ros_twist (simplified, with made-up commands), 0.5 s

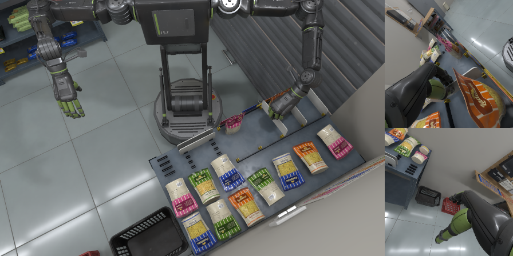R 401 -379 245, -1 1 -100, 98 19 -1, 96, tips 15 -12 123, 21 106 124, 4 106 125, -13 107 122, -28 104 102. L 409 424 84, 15 1 -99, -43 90 -5, 0, tips 15 -41 124, 24 -55 125, 6 -55 125, -10 -41 61, -21 -40 56. Base. Camera 915 100 1170, -39 -4 -92, 1 100 -4

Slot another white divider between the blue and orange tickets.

right_twist: {linear: {x: 0.000, y: 0.000, z: 0.000}, angular: {x: 0.00, y: 0.00, z: 0.00}}
right_gripper: {position: 0.096}
right_thumb: {thumb_x: 0.000, thumb_y: 0.000, thumb_z: 0.000}
right_index: {index_x: 0.000, index_y: 0.000, index_z: 0.000}
right_middle: {middle_x: 0.000, middle_y: 0.000, middle_z: 0.000}
right_ring: {ring_x: 0.000, ring_y: 0.000, ring_z: 0.000}
right_little: {little_x: 0.000, little_y: 0.000, little_z: 0.000}
left_twist: {linear: {x: -0.005, y: -0.004, z: -0.023}, angular: {x: -0.03, y: 0.05, z: -0.01}}
left_gripper: {position: 0.000}
left_thumb: {thumb_x: 0.002, thumb_y: 0.001, thumb_z: 0.000}
left_index: {index_x: 0.000, index_y: 0.000, index_z: 0.000}
left_middle: {middle_x: 0.000, middle_y: 0.001, middle_z: -0.002}
left_ring: {ring_x: 0.000, ring_y: -0.002, ring_z: -0.001}
left_little: {little_x: -0.001, little_y: 0.000, little_z: -0.002}
cmd_vel: {linear: {x: 0.000, y: 0.000}, angular: {z: 0.000}}
